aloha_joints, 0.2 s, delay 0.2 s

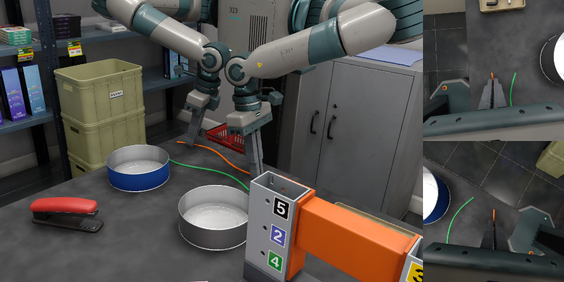R joints 99 -1 -111 110 -88 83 2, 450 38 15, 8 -25 -97, -96 -29 -1, 4. L joints 106 45 -124 126 84 -77 170, 481 285 14, -1 21 -98, 100 2 0, 4. Torso joints 622. Camera 1197 711 493, -70 -56 -43, -63 78 1
[1.857, 0.781, -2.160, 2.197, 1.472, -1.351, 2.972, 0.03, 1.731, -0.009, -1.929, 1.925, -1.541, 1.443, 0.031, 0.03, 0.622]

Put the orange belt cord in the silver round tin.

[1.956, 0.811, -2.099, 2.197, 1.595, -1.419, 2.903, 0.00, 1.814, 0.015, -1.844, 1.920, -1.435, 1.499, -0.002, 0.00, 0.622]
